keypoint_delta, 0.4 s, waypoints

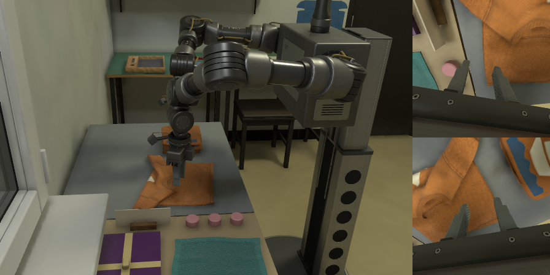R -80 650 1346, 0 100 0, 28 0 96, 42. L -68 656 1065, -1 100 0, 26 0 97, 40. Base. Camera 770, 1 43 90, 100 -3 0

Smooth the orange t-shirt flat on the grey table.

R535508497476499513524499486 L530507511523501488479501511 B500500500
